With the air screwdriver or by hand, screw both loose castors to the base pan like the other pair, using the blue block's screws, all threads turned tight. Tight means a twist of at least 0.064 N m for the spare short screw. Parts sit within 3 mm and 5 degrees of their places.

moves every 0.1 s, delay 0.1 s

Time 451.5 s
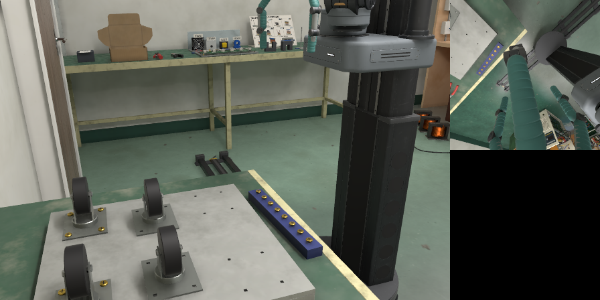C521 R534526471500600500472500596128e572428510

hold
B500503500
B500509500
B500519500
B499529500
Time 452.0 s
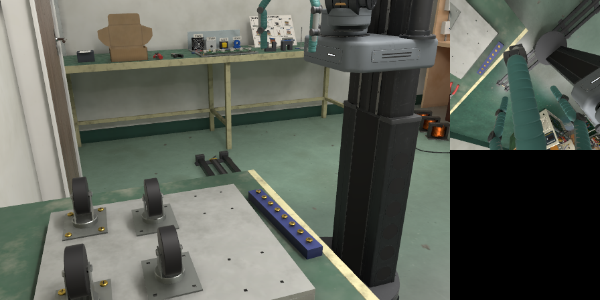C521 R535525470500600499472500596128e572428509

B499538500
B500545500
B499552500
B499558500
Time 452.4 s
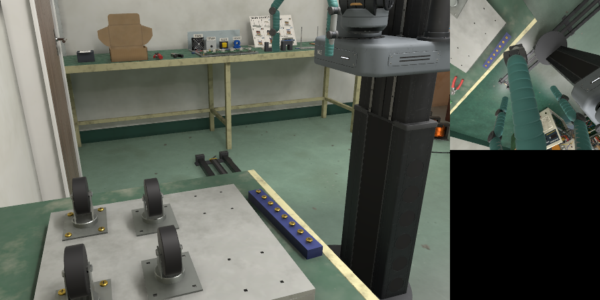C521 R540525452500600500472500596128e577428494

B499562500
B499565500
B499567500
B499568501
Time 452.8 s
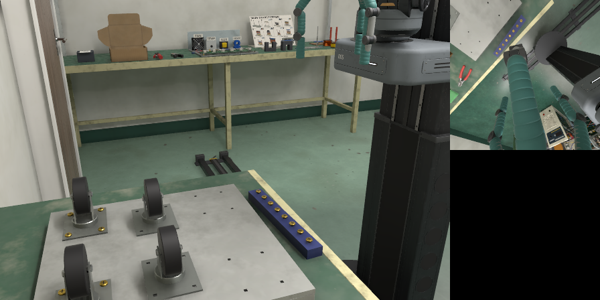C521 R549525426500600500472500596128e585428468

B499568501
B499566500
B499562500
B499557500
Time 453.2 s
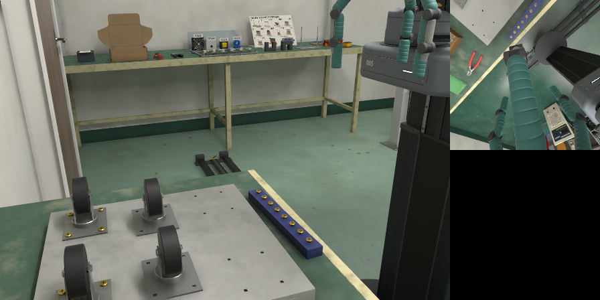C521 R558526397500600500472500596128e594428440

B500551500
B500544500
B499536500
B499528500
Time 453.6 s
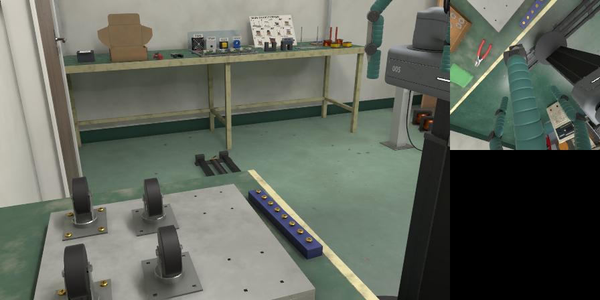C521 R564526376500600500472500596128e601428418

B500519500
B500509500
hold
hold
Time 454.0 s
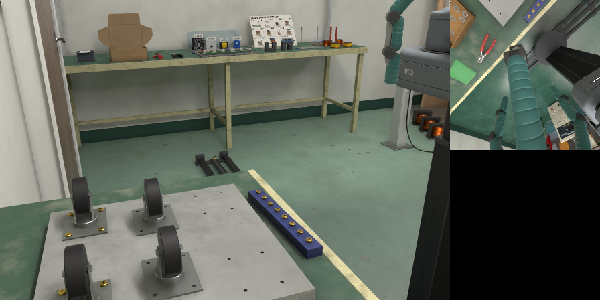C521 R566526370500600500472500596128e604428409

hold
hold
R499500499500500500460
R496500500500499500460
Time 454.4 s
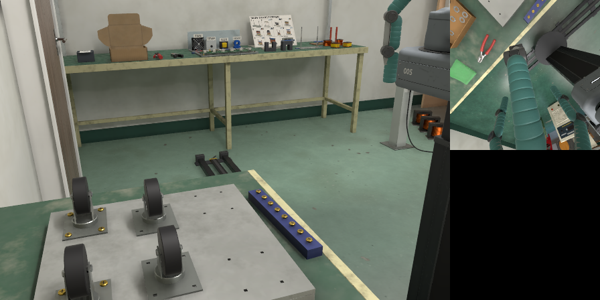C521 R566526370500600500472500596128e604428409

R490501501500497500460
R475502501500492500460
R460503501500487500460
R447504502500483500464
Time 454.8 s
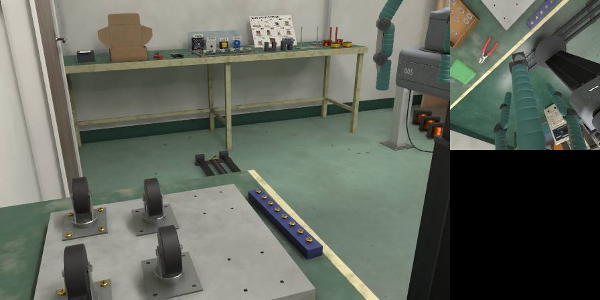C521 R561526371500600500466500594104e599428408

R439504503500481500500
R437504503500480500500
R437504503499479500500
R437504502499480501500
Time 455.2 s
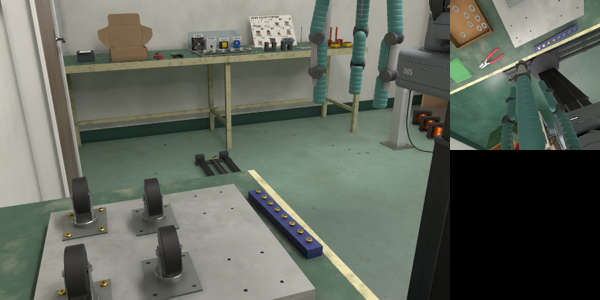C521 R532528372501600501438500579068e579431404

R436504502499480501500
R436504502499480501500
R437504502499480501500
R437504502499480501500
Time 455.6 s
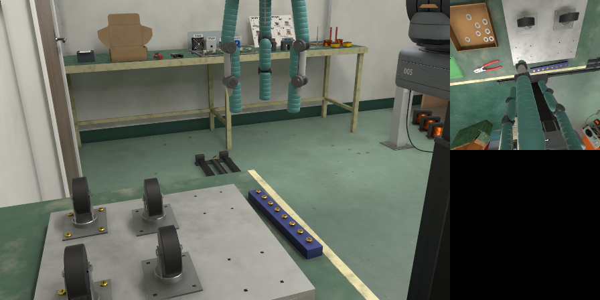C521 R508529373501600501419500559068e556439402

R439504502499480501500
R449503502499484501500
R461502501499488501500
R470501499499490501500
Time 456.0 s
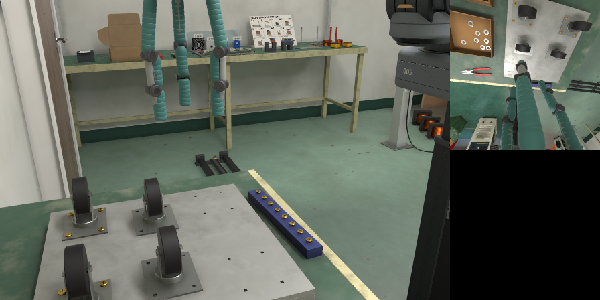C521 R480531375501600500405501532068e534455402

R479500499500493501500
R487501499500496501500
hold
R499499499
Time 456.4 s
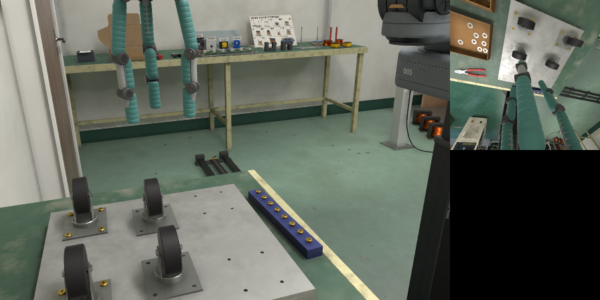C521 R472532375500600500403500523068e524469401

hold
hold
hold
hold
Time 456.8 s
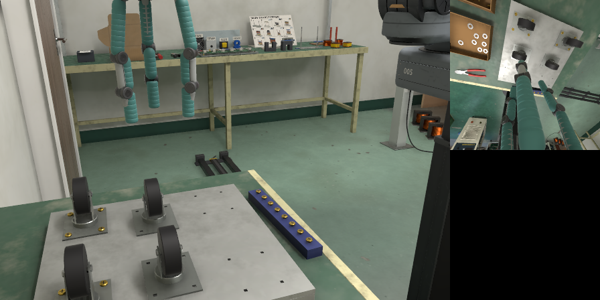C521 R472531375500600500403500523068e524470401

hold
R500502500
R500507500e500507500
R500514500e499516500
R500520500e500520501
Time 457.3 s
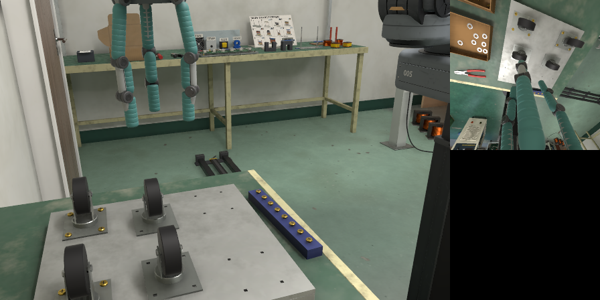C521 R472534375500600500403500523068e524471401

R500524500e501518501
R500527500e502517500
R500524500e501518500
R500520500e501518500
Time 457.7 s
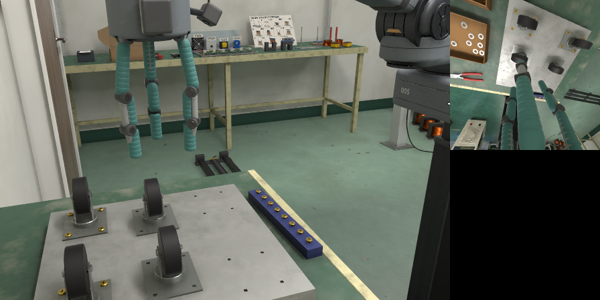C521 R472545375500600500403500523068e524479401

R500518500e500520500
R500520500e500521500
R500520500e500520500
R500519500e500520500
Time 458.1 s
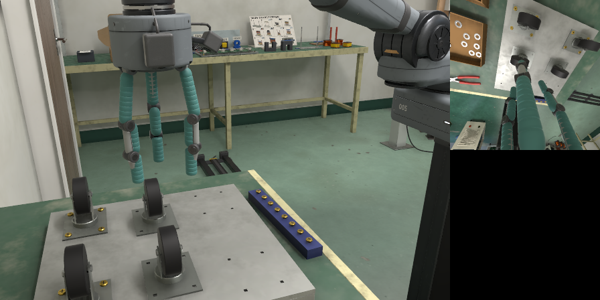C521 R472553375500600500403500523068e524488401

R500519500e500520500
R500520501e500520501
R500520500e500520501
R500518500e500521500
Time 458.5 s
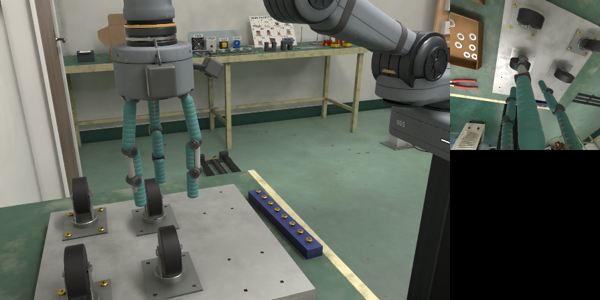C521 R472561375500600500403500523068e524497402

R500512500e498523499
R501505500e498514499
hold
R500500500
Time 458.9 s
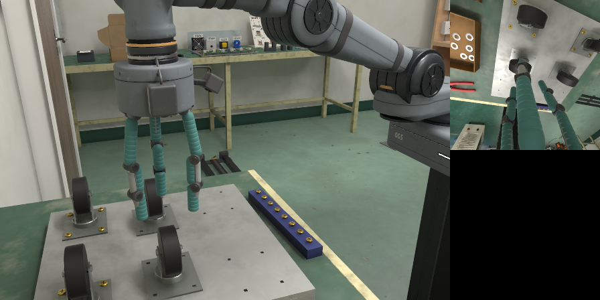C521 R472566375500600500403500523068e523505401

hold
hold
R500502500
R500505500
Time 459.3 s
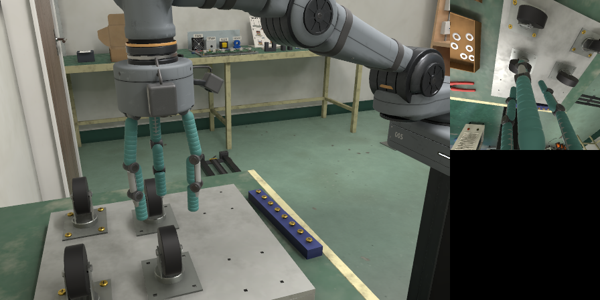C521 R472566375500600500403500523068e523505401

R499511499
R499517498
R499524499
R499529500500499500500
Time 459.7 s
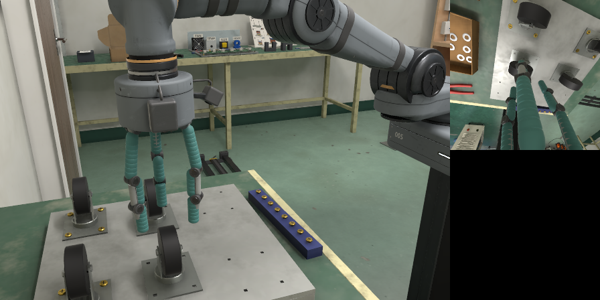C521 R472572374500600500403500523068e524504401

R499533500
R499535499
R500534499
R500529500
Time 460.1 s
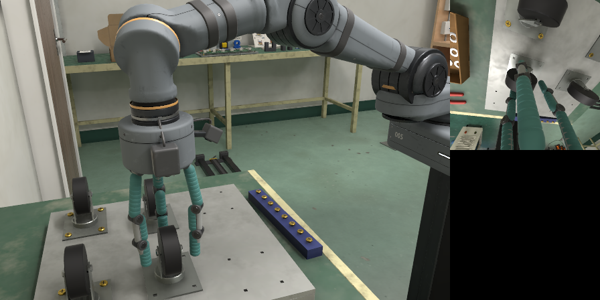C521 R472587374501600501403500522068e524505401

R500521501
R499513500
R499507500
R500505500
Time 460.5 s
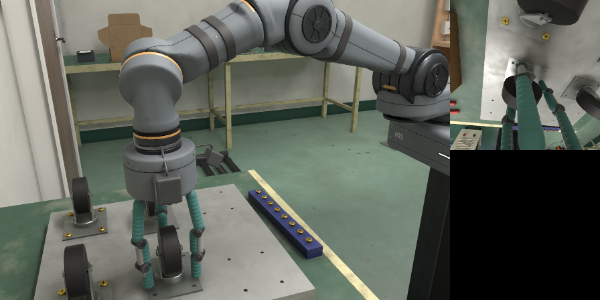C521 R472595374500600500403500522068e523508400

hold
R500502500
hold
hold
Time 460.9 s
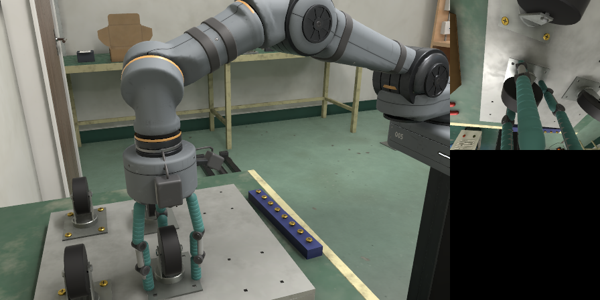C521 R472596374500600500403500523068e523508400

R500502500500500500467
hold
hold
R500502500
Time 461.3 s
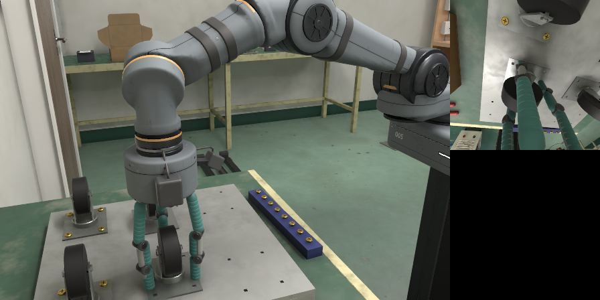C521 R472596374500600500403500523063e523508400

hold
hold
hold
hold
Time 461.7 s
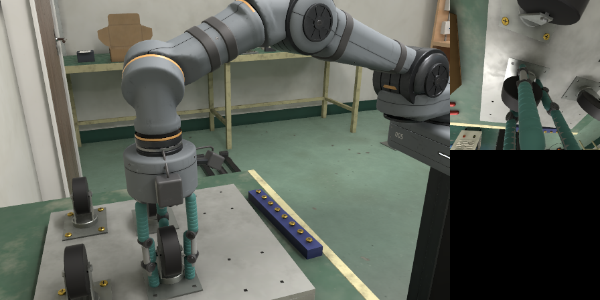C521 R472596374500600500403500523047e523508400

hold
hold
R500501500
R500497500
R500491500500501499500
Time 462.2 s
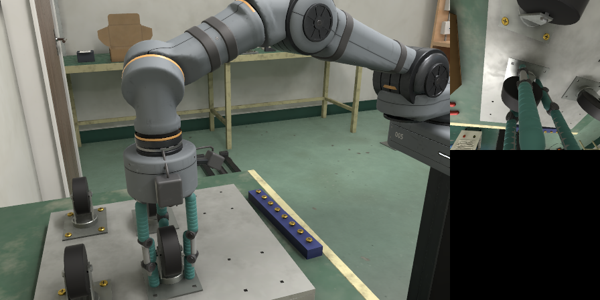C521 R472596374500600500403500523047e523508400

R501485500500504500500
R505486501500512500500
R510490501500521500500
R514495501500532500500
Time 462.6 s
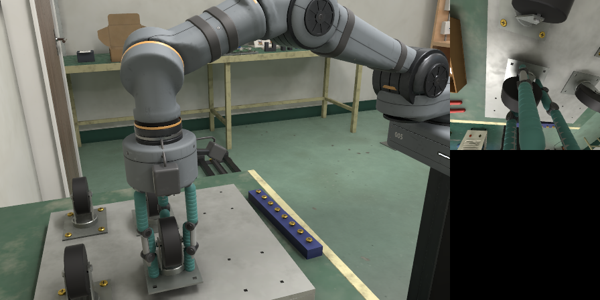C521 R473592375500600500405500531046e524505400

R518498501500541500500e516484494
R519499502501545500500
R519499502501545500500
R519499502501545500500
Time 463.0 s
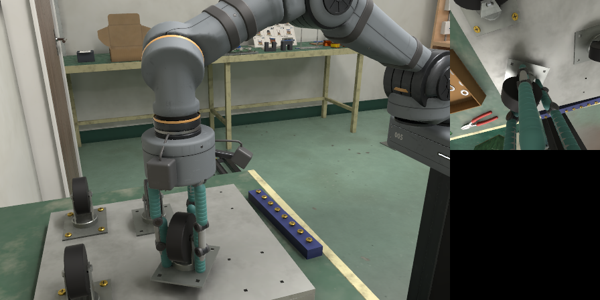C521 R480590375500600500437500578046e531498399

R519499503500546500500
R519499502500546500500
R519499502500546500500
R519499502500546499500
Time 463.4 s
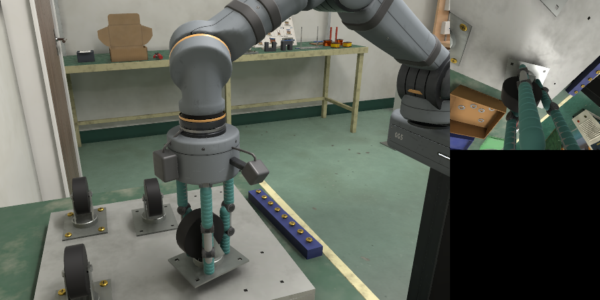C521 R488590376500600500502500600046e538492397

R519499502501546499500
R519499502501546500500
R519499502501546500500
R519499502500546500500
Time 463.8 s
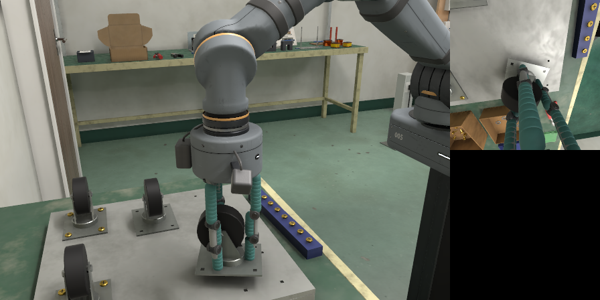C521 R496590377500600500566500575046e545489396

R518499502500546500500
R519500502501545500500e518498496
R518499502501542500500
R514499501501533500500
